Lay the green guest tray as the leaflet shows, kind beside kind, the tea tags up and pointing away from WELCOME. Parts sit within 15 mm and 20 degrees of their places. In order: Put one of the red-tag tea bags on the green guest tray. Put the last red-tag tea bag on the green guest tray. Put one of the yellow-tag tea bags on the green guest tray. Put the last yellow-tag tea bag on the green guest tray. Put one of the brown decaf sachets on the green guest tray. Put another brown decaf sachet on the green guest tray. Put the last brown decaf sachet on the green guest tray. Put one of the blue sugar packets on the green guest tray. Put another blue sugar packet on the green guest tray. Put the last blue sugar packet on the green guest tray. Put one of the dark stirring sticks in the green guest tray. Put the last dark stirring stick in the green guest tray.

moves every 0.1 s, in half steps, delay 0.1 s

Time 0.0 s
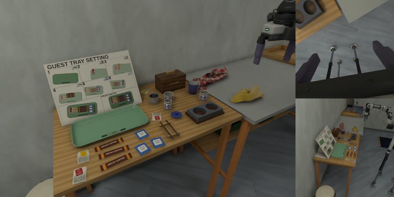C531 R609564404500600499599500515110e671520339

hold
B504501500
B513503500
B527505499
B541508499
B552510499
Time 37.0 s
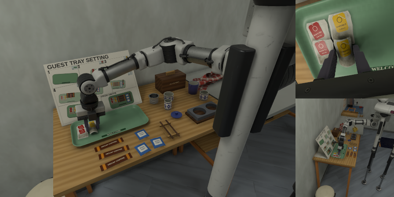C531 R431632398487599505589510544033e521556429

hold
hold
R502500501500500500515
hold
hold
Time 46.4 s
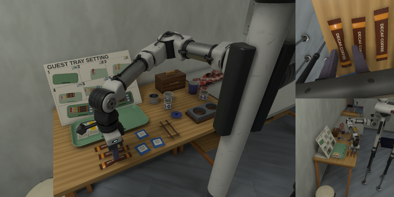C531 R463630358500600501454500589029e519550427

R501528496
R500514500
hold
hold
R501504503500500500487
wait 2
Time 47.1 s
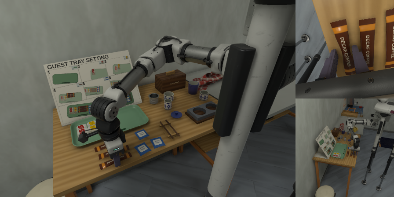C531 R464635356500600500454500589029e518554426

hold
R499504502500500500488
hold
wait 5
R498502499
R498488499
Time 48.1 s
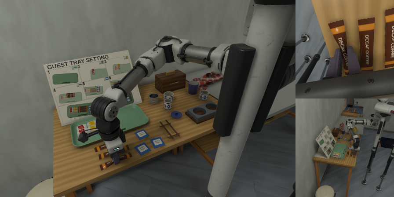C531 R464635357501600500454500589012e518553426

R498474499
R500462500
R502464501e504476505
R500476500
hold
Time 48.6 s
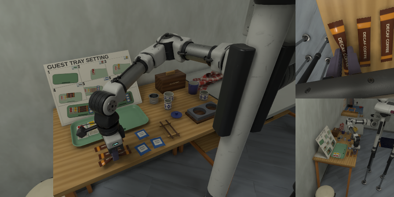C531 R464629357500600500454500589012e518550426

hold
R500500500
hold
hold
hold
R501500503
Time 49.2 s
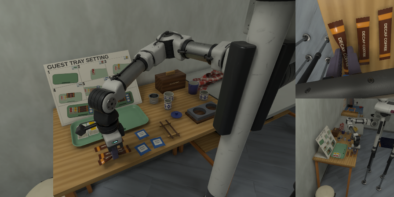C531 R464628357500600500454500589012e518549426

hold
R500500500
hold
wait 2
R495500518
R489500541
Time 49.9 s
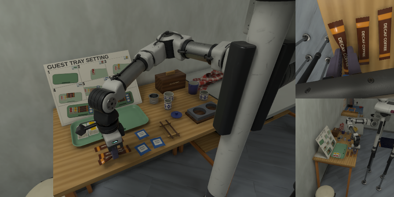C531 R464628357500600500454500589012e518549426

R477500576502502501500
R468500607e543492529
R461500628503502502500e545492530
R460500637503502502500e540492523
R458500639503504502500e531498519
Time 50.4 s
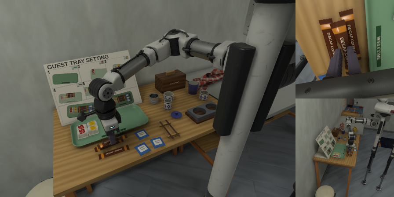C531 R457628377500600501455499589012e527549432

R461502638504504501500e527502514
R462498634505502503500e519502511
R464504623e507508505
R471496596503502502500
R483504561
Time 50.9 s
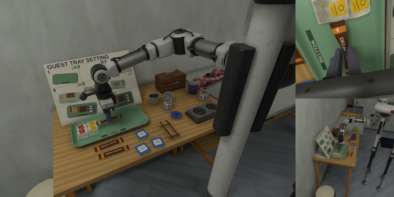C531 R447627412498600503457496590012e533549436

R491516528
R496528509
R500530500
R501522498
R498512499
